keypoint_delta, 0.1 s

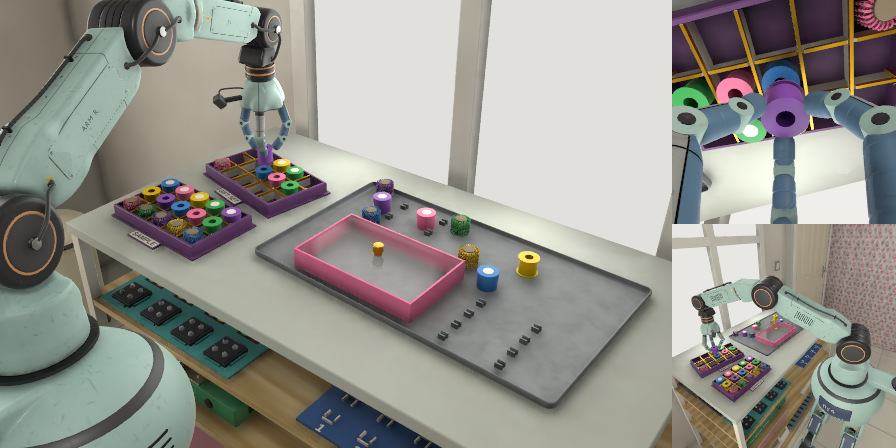R -159 648 1397, -1 100 0, 6 0 100, 32, tips 0 -23 147, 22 12 147, -21 12 147. Base. Camera 737, -1 52 86, 100 2 0

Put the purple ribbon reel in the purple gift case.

R475502522500499515500500485t500502499i498499500m503498499 B500500500
